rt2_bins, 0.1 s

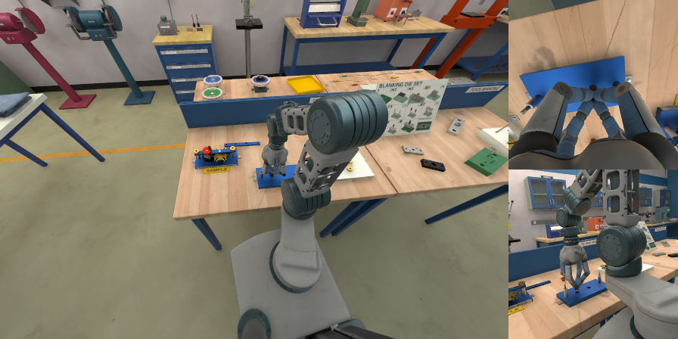R 435 -52 60, 0 0 -100, 89 45 0, 7, tips 0 -13 155, 13 0 154, 0 13 155, -13 0 154. Base. Camera 11 144 683, 58 -15 -80, -25 -97 0

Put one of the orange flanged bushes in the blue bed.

0 128 128 127 128 128 128 255 128 128 128 128 128 128 128 128 128 128 128 128 128 128 128
